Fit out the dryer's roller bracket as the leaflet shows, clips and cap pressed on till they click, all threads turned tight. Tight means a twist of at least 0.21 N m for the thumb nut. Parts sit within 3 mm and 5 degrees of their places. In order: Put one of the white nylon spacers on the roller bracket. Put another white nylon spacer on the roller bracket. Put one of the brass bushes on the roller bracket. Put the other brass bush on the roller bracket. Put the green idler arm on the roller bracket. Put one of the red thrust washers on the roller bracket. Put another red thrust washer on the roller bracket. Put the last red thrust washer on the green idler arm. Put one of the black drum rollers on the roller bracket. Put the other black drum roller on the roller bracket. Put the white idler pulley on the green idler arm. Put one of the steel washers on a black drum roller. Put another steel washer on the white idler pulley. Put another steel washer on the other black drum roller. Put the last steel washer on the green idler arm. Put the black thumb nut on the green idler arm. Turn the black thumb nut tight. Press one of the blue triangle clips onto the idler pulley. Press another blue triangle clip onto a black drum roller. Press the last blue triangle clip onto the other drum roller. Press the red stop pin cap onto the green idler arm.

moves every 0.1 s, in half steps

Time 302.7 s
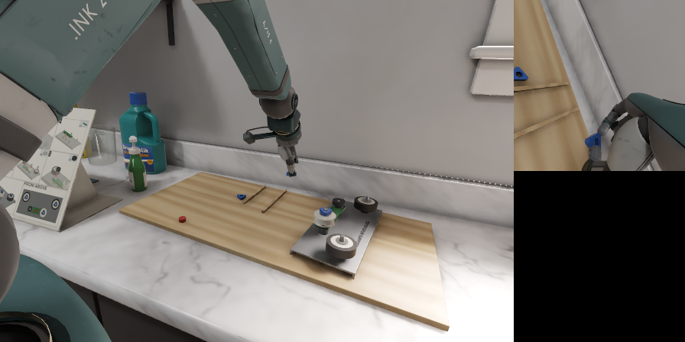C520 R529559424529596496513500599010t517529607i518563609m506544563e477459332

R608498476500518500500
R610498475499518498500
R610500475499516498500
R610500475500516500500
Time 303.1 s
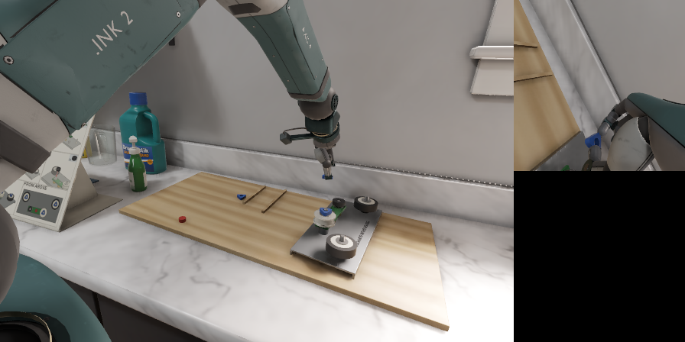C520 R550559419529596492524500597010t517529607i518563609m506544563e486464332

R604500477500516500500
R594500480502514499500
R575506482502510499500
R559514484500508500500
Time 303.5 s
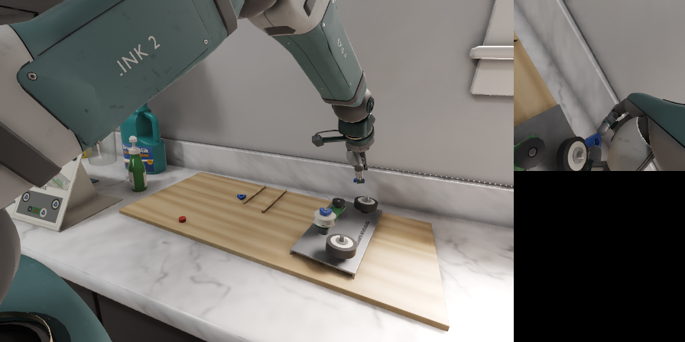C520 R569559415528596490535500594010t517529607i518563609m506544563e495470332

R543528489500506500500
R526538495
R512534496
R503524498
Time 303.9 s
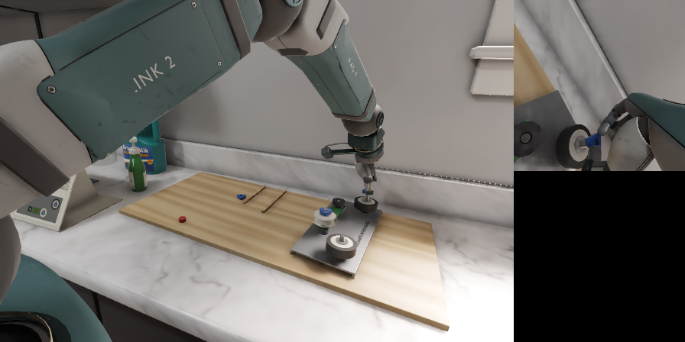C520 R576566414527596489537501593010t517529607i518563609m506544563e499476334

hold
R500504500
hold
hold
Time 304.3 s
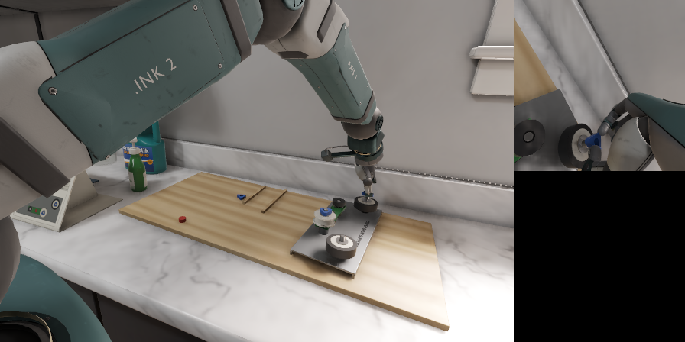C520 R576568413527595489537500593010t517529607i518563609m506544563e500476334

R499504498
R499508498
R499508498500500500500
R500506500
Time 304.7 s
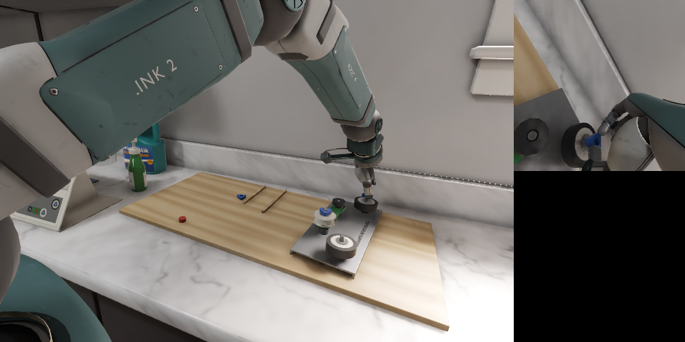C520 R575569413528595489537500593010t517529607i518563609m506544563e500477334

R500504500
hold
hold
hold
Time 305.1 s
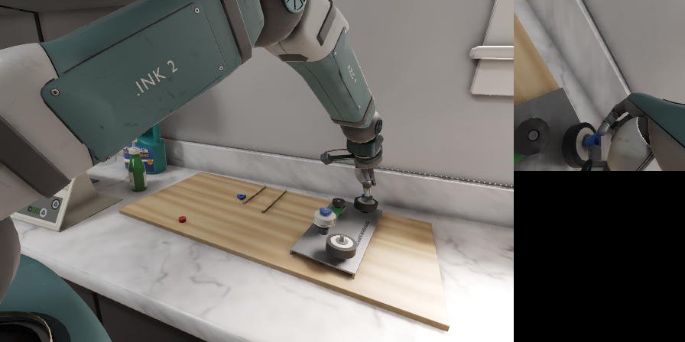C520 R575570413528595489537500593010t517529607i518563609m506544563e500477334

R500506500
R500510500
R500508500
hold
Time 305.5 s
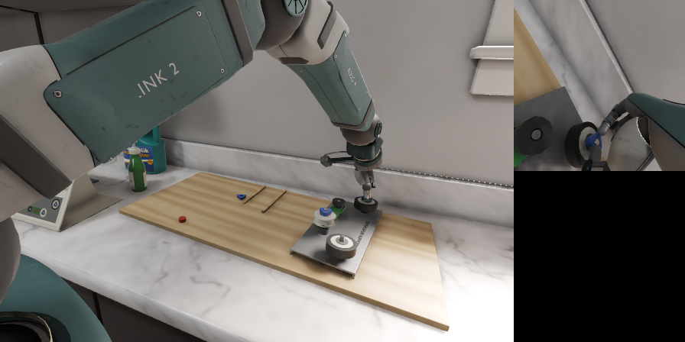C520 R575571413527595489537500593010t517529607i518563609m506544563e500478335

hold
Rt501508496i502490494m500500501
Rt502515493i503483490m500500502
R500506500t503520490i504479487m500500501
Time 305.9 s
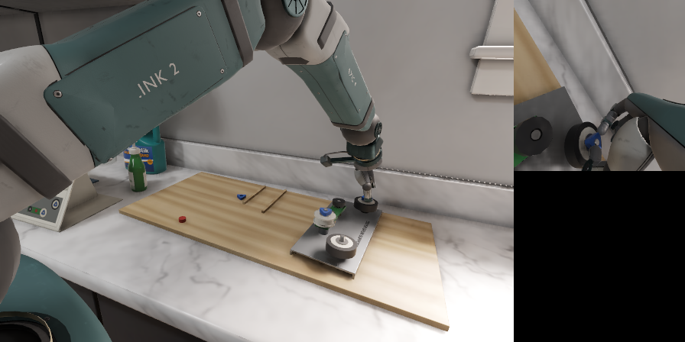C520 R576571413528595489537500593009t517529607i520563608m506544564e500478335

R499510498t503520489
R499518498t503522488i503478487m500500499
R499524498
R500528497
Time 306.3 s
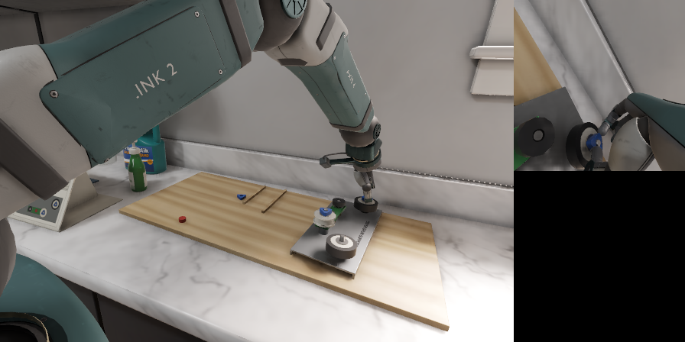C520 R575571414528595490537499593009t515529607i518563608m506544563e500478335

R502532499
R500532497
hold
hold
R500524497
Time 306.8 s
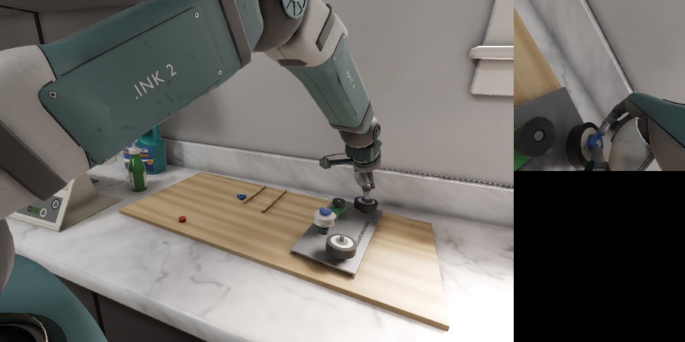C520 R575572414528595490537499593009t515529607i518563608m506544563e500478335

R500516497
R500508497
R500502497
R500500497
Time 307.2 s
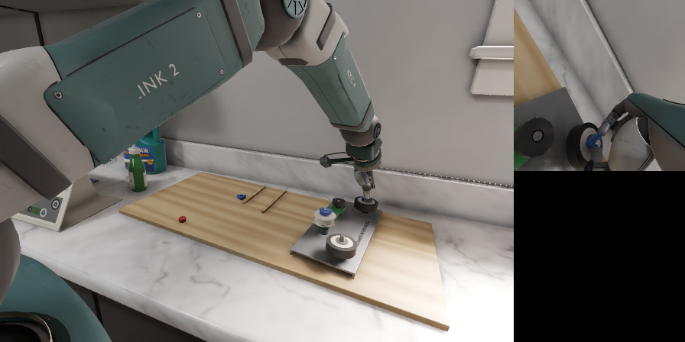C520 R575571414528595489537500593009t515529607i518563608m506544563e500478335

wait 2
Rt504518490i504482489m500501499
Rt503514492i503485492
R500496497t503509495i502489495
R500492497t503507496i502491496
Rt502505497i501493497
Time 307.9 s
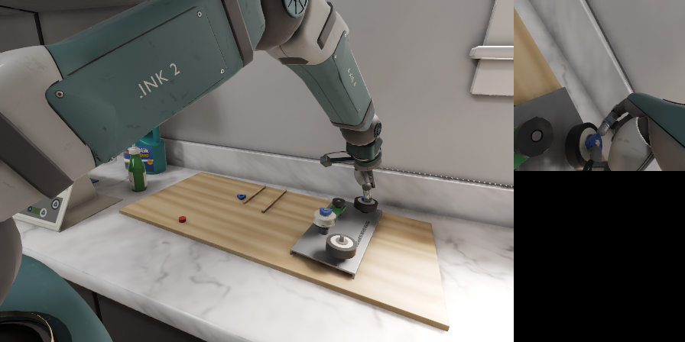C520 R575571414527596489537500593010t516529607i518563609m506545562e500478335

Rt501504497i501494497
Rm500500501
Rt501503498i501495498m500499502
Rt500502498i500496498
Rt500501499i500499499m500500499
Rt500499500i500501500
Rt500496501i500503500
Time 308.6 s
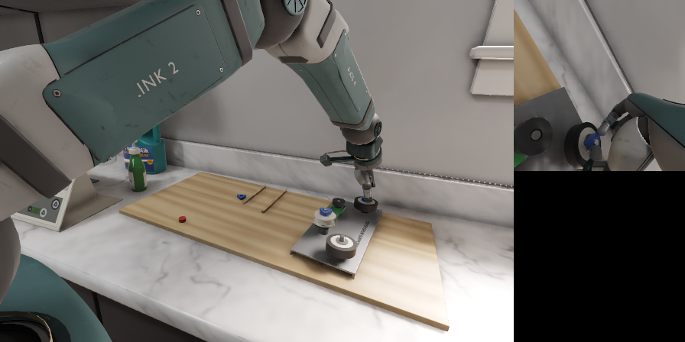C520 R575571413528595489537500593009t517530607i518564609m506545563e500477334

Rt499494501i499505500
Rt500495499i499507499m500499505
Rt500497499m500499506
Ri500502499m500500506
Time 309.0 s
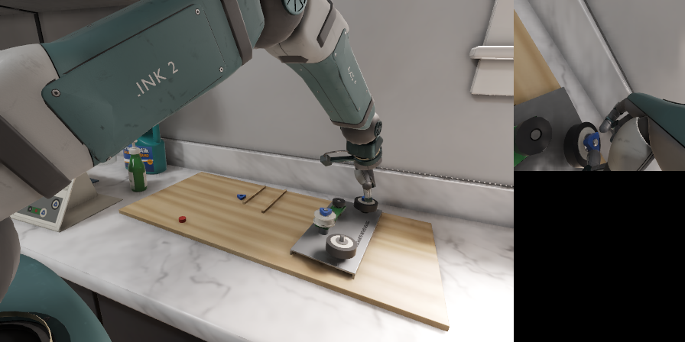C520 R575570413528595489537500593018t516524607i517570608m506544565e500477334

R500498500m500500506
R500490500m500500505
R500480500m500499504
R496466501
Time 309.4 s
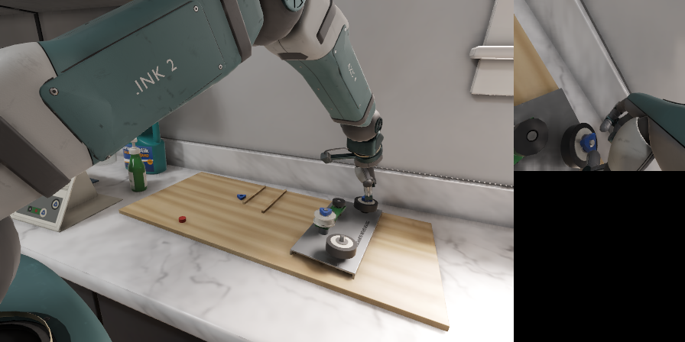C520 R575569413528595489537500593019t516523607i517571608m506544573e500476334

R487458503500498500500m500500501
R472462507
R457474511501496502500
R444488516501494502500
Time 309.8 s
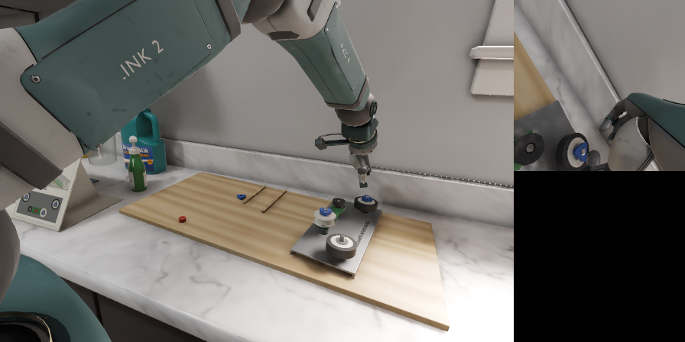C520 R571561414528596490536500593019t516523607i517571608m506544574e496471332

R432496520500492503500
R416500523500490503500
R403500525501490504500
R397500527501488504500
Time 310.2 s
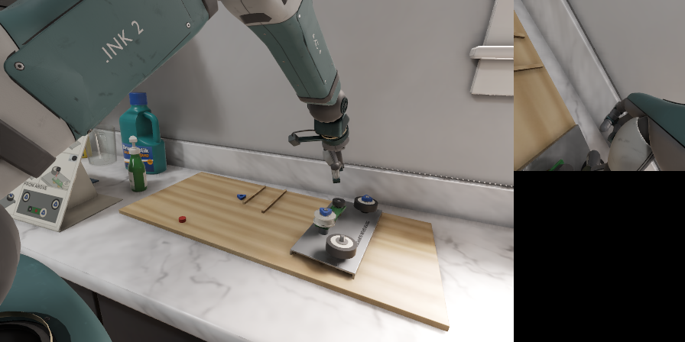C520 R552560419526596492529500596019t516523607i517571608m506544574e488465333

R397500530501488504500
R397500530501488504500
R395500529501488504500
R395500529501486504500
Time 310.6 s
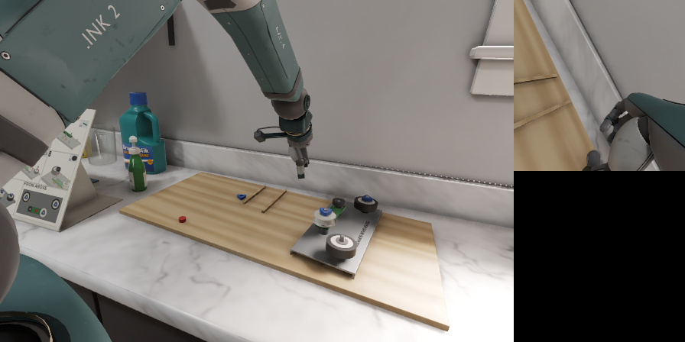C520 R530560425524597496520500598019t516523607i517571608m506544574e479461334

R395500529501486504500
R398500529501486504500
R404502527501488504500
R410508525498488504500
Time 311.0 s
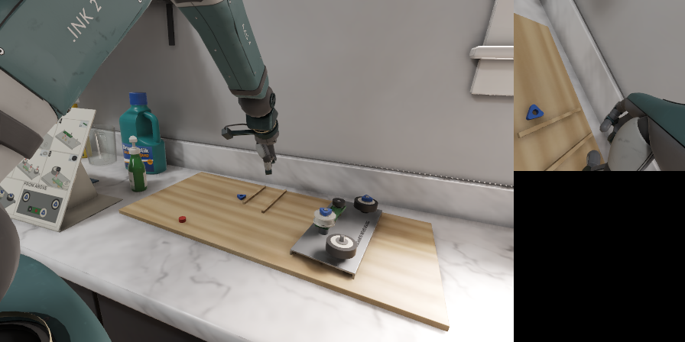C520 R509560431522598498510499600019t516523607i517571608m506544574e471459335

R420518522498488504500
R434538519500490503500
R446556515501494502500
R466564509501496502500
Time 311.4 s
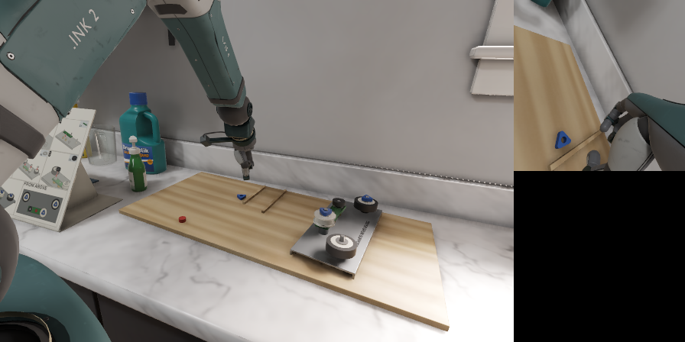C520 R495568435520598499503500600019t516523607i517571608m506544574e467462340

R482560504
R494544502
R497528500
R497514500
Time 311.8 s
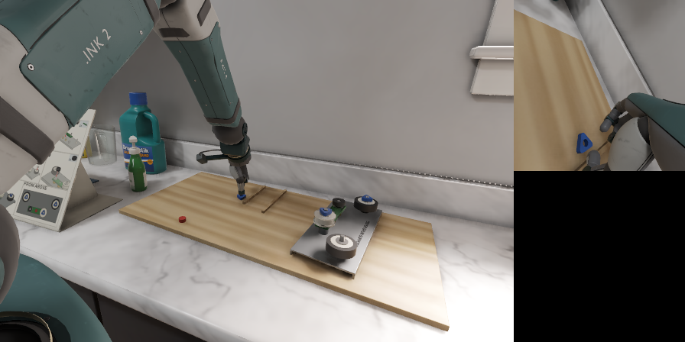C520 R493578436520598500502500600019t516523607i517571608m506544574e468467344

hold
hold
hold
R503512500
